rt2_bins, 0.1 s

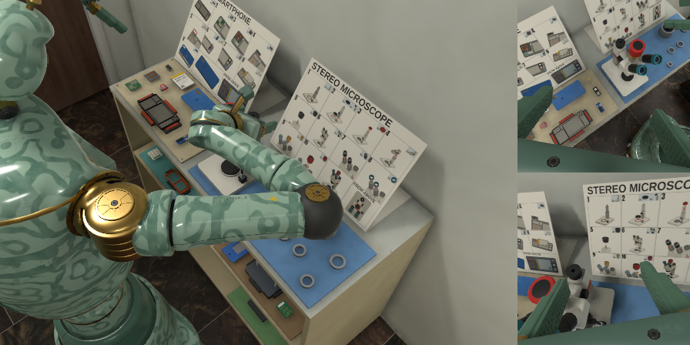R 490 -175 327, 83 7 -56, 9 -100 1, 80. L 453 175 496, 40 -46 -79, -85 -50 -14, 110. Base. Camera -123 -657 1139, 48 37 -80, 61 -79 0

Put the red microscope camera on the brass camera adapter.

1 128 128 128 128 128 128 70 128 128 128 128 128 128 0 128 128 128
